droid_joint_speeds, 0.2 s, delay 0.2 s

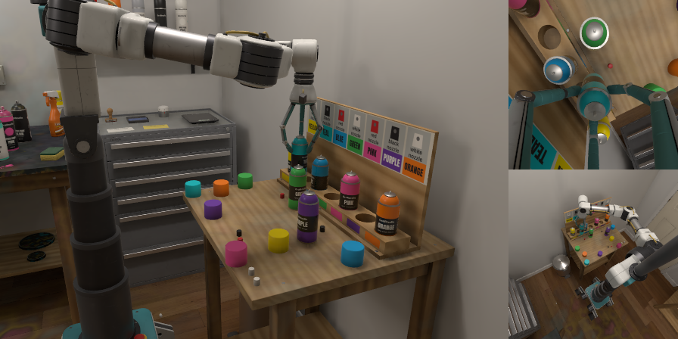R joints 78 28 -83 89 79 -91 -60, 633 -100 1007, -1 0 -100, -50 86 0, 46, tips 0 -28 199, 26 16 199, -24 15 199. Torso joints 483. Base. Camera 29 -1172 1364, 36 87 -33, 92 -38 1

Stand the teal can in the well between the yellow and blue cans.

[0.00, -0.02, 0.00, -0.04, 0.00, 0.00, -0.02, 0.83, 0.000, 0.000, 0.000, -0.001, -0.004, -0.005, 0.000, 0.000, 0.000, 0.000, 0.000, 0.000, 0.00]
